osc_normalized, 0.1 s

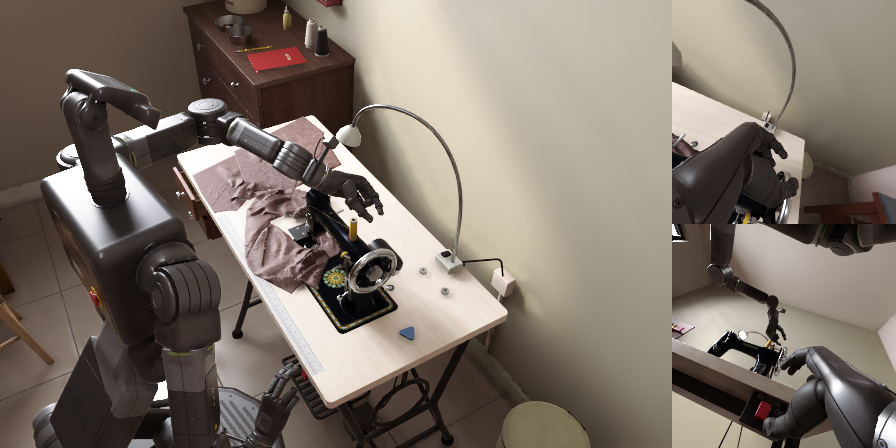R 213 -225 732, 96 28 -5, 5 2 100, 73, tips 15 3 124, 24 91 126, 6 91 125, -10 40 66, -22 39 60. L 498 -182 1085, 8 -84 -54, -93 -25 26, 18, tips 16 -24 124, 15 -70 125, 7 -44 74, -9 -40 66, -22 -39 60. Base. Camera -204 -904 1967, 47 57 -67, 77 -63 0

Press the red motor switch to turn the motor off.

[-0.001, 0.001, 0.021, 0.000, 0.000, 0.000, -0.52, 0.000, 0.000, 0.000, 0.000, 0.000, 0.000, 0.000, 0.000, 0.000, 0.000, 0.000, 0.000, 0.000, 0.000, 0.000, 0.000, 0.000, 0.000, 0.000, 0.000, 0.000, 0.61, 0.000, 0.000, 0.000, 0.000, 0.000, 0.000, 0.000, 0.000, 0.000, 0.000, 0.000, 0.000, 0.000, 0.000, 0.000, 0.000, 0.000, 0.000]
